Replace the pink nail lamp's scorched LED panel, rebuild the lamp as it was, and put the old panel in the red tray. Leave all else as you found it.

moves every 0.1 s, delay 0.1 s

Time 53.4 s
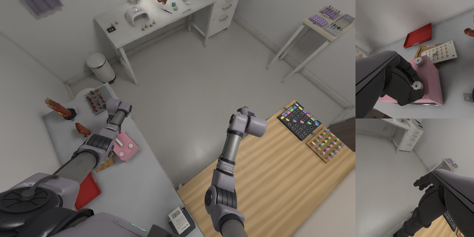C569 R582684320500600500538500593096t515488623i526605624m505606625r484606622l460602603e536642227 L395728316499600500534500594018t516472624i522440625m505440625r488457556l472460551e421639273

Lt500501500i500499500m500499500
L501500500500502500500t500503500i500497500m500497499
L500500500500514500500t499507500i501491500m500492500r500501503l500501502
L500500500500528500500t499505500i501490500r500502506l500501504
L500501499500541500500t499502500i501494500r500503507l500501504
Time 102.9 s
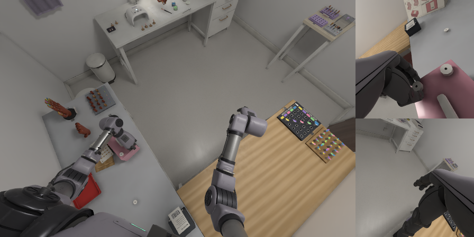C569 R582684320500600500538500593096t515488623i526605624m505606625r484606622l460602603e536642227 L421729291500600500426500567020t515474624i522439626m505441626r489460566l473462559e399643240

Lt501490498i499508498m500503498r500500497l500500497
Lt501490498m500504498
L500500500500490500500m500505498r500500497
L500500501500476500500t501490498i499507498r500500497l500500498
L499500501500463500500l500500498
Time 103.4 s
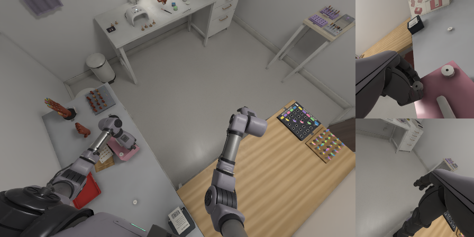C569 R582684320500600500538500593096t515488623i526605624m505606625r484606622l460602603e536643227 L421729291500600500420500559017t514473624i522441626m505441625r489460563l473462556e398643240

L500500501501454500500t502488497i499508497m500505498r500500497l500500498
L500500500501449500500t502487496i499510496m500506497r500499497l500499498
L499500500501448500500l500499498
L499500501500448500500i499510497r500499497l500499498
L499500500501448500500r500499498l500499498
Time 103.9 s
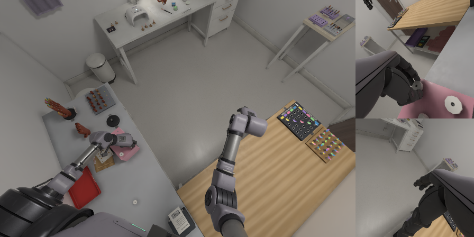C569 R582684320500600500538500593096t515488623i526605624m505606625r484606622l460602603e536643227 L422729292499600499403499478016t514471624i522440626m505441625r488459558l473461553e385636226

L499500500501450500500r500499498
L499500500501454500500
L499500500501457500500
L499500499501459501500
L499500499501461501500
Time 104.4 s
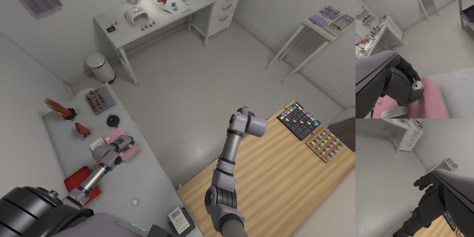C569 R582684320500600500538500593096t515488623i526605624m505606625r484606622l460602603e536642227 L421729292500600499454499411016t515471624i522440626m505441625r488458556l472461552e393637206

L500500499501461501500
L500500500501461501500
L499501500500459501500
L499501499500455501500
L499500499500451501500
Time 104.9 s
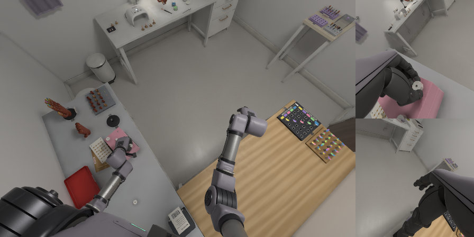C569 R582684320500600500538500593096t515488623i526605624m505606625r484606622l460602603e536642227 L421729292500600499525499403016t514472624i522440626m505441625r488458556l472461552e409642199

L500500499500448501500
L500500499500448501500
L500500499500448500500
L500501499500448500500
L500501499499448500500
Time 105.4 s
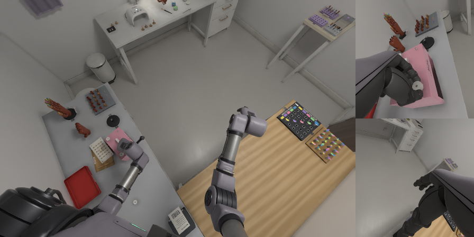C569 R582684320500600500538500593096t515488623i526605624m505606625r484606622l460602603e536643227 L421729292500600501593500464016t514472624i522441626m505442625r488458556l472461552e427649207

L500500499499449500500
L500500500499447500500i499510496m500504498r500499500l500499499
L501501500499449500500
L501500500499456499500
L500500500499464499500
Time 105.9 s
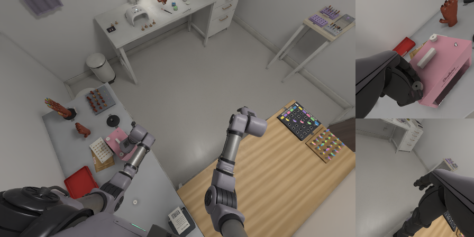C569 R582684320500600500538500593096t515488623i526605624m505606625r484606622l460602603e536643227 L421729292499600501585500553016t514472624i522441626m505442625r488457556l472460551e433652228

L500500500499479499500
L501500501499493499500
hold
Lt502490498i499508498m500502500
hold
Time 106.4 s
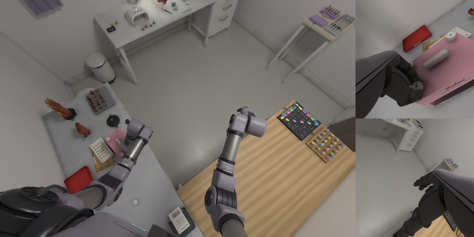C569 R582684320500600500538500593096t515488623i526605624m505606625r484606622l460602603e536643227 L421729292500600500568500573016t514472624i522441626m505442625r488457556l472460551e431652235

hold
L500496500t502491498i499509497
L500491500
L500489500
L500490500
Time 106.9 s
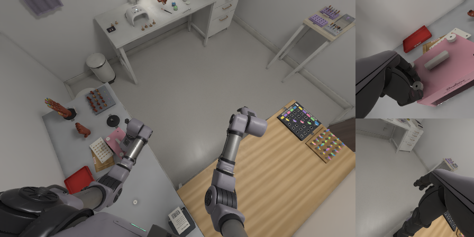C569 R582684320500600500538500593096t515488623i526605624m505606625r484606622l460602603e536642227 L421726292500600500568500573017t515472624i522441626m505441625r488457556l472460551e430652235

L500494500
hold
hold
hold
L499495500500507500500
L499490499500517500500
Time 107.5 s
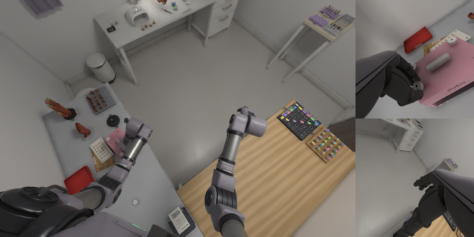C569 R582684320500600500538500593096t515488623i526605624m505606625r484606622l460602603e536642227 L421724292500600500569500572017t515473624i522441626m505441625r488457556l472460551e430652234

L499493498500532500500
L498498498500544500500
L497500497500550500500t501488497i499510496
L497500496501551500500t501487496m500503498
L496500495501551500500t501486496i499511496m500504498
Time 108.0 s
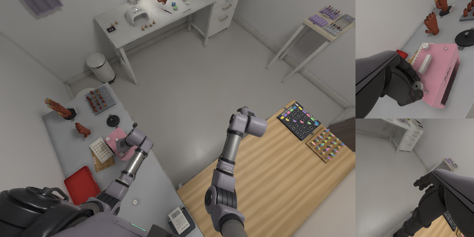C569 R582684320500600500538500593096t515488623i526605624m505606625r484606622l460602603e536642227 L419721291500600499599500511016t515472624i521441626m505441625r488457556l472460551e431651219

L495500493501552500500t502486496
L494500493501551500500m500503499
L493500491501552500500
L493500489501551499500
L492500487501552499500
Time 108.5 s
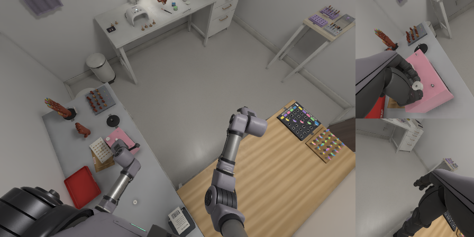C569 R582684320500600500538500593096t515488623i526605624m505606625r484606622l460602603e536642227 L417721287499600499566500425016t514472624i521441626m505441625r488457556l472460551e418644197

L491500487501551498500
L491500486501550498500
L491499487501545499500
L492499489501538499500
L493500490500536499500
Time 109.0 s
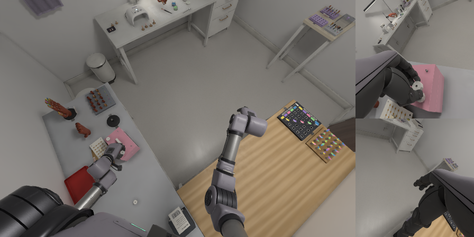C569 R582684320500600500538500593096t515488623i526605624m505606625r484606622l460602603e536642227 L412721280500600500484500401016t514472624i521441626m505441625r488457556l472460551e393630190

L492500489500534499500
L491500488500534500500
L491500487500535500500
L491500486500535500500
L491499486500535500500
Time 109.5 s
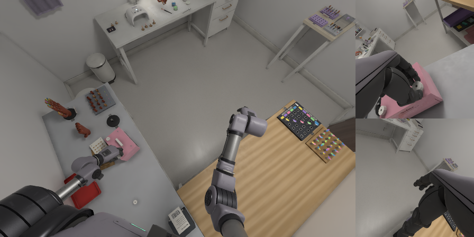C569 R582684320500600500538500593096t515488623i526605624m505606625r484606622l460602603e536642227 L408722274500600501428501431016t514472624i521441626m505441625r488457556l472460551e373618201

L490500484499533499500
L488501481499526499500
L487503478499518499500
L487510477499510500500t503488497i499510496m500502499
L486520477t503489498i499509497
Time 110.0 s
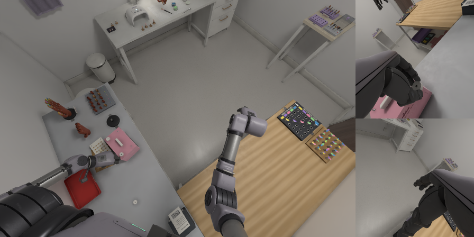C569 R582684320500600500538500593096t515488623i526605624m505606625r484606622l460602603e536642227 L402722264501600501404501471016t514472624i521441626m505441625r488457556l472460551e362608215

L483532471t503491498
L479540466t502490498
L476544461m500501500
L476544460500500500500t501488497i499510497m500502500
L477541462t501486496
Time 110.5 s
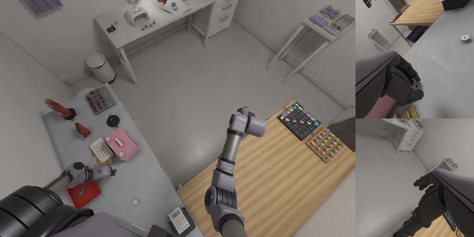C569 R582684320500600500538500593096t515488623i526605624m505606625r484606622l460602603e536642227 L392742246502600500404502472017t516473624i522441626m505441625r488457556l472460551e370619210

L478538465i499511496m500503499
L485530477
L492522488m500504498
L497511496
L499503498499500500500t502487497m500503499
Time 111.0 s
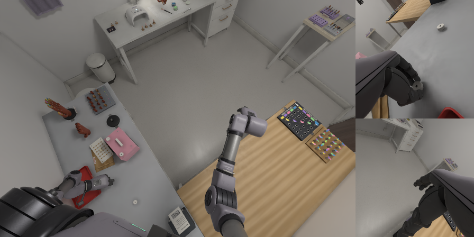C569 R582684320500600500538500593096t515488623i526605624m505606625r484606622l460602603e536643227 L384758234502600501404502471016t515472624i521441626m505442625r488457556l472460551e384634218

Lt502490498i499509497m500501500
hold
Lt501493498i500506498
Lt500498500i500501500m500501500
Lt500500499i500499500m500500499
